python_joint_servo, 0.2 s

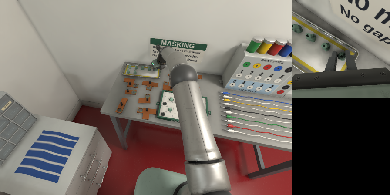R joints -19 70 -6 47 27 39 141, 802 270 25, 37 31 -88, 65 -76 0, 21. Torso joints 499. Camera 6 166 703, 60 13 -79, 22 -98 0
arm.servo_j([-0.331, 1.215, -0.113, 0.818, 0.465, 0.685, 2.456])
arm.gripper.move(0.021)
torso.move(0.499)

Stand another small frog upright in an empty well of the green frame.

arm.servo_j([-0.334, 1.170, -0.121, 0.840, 0.462, 0.709, 2.463])
arm.gripper.move(0.016)
